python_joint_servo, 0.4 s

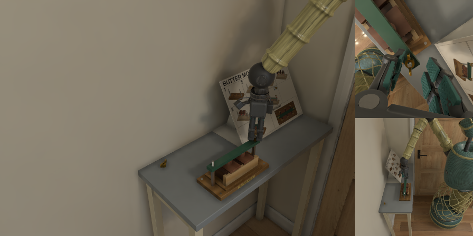R joints 147 3 14 116 -19 -33 4, 654 -126 140, 1 -1 -100, 37 -93 1, 42. Torso joints 645. Camera 301 778 805, 53 -66 -53, -80 -59 -6
arm.servo_j([2.571, 0.046, 0.237, 2.027, -0.327, -0.581, 0.068])
arm.gripper.move(0.042)
torso.move(0.645)

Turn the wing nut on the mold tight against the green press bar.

arm.servo_j([2.569, 0.048, 0.235, 2.025, -0.328, -0.580, 0.066])
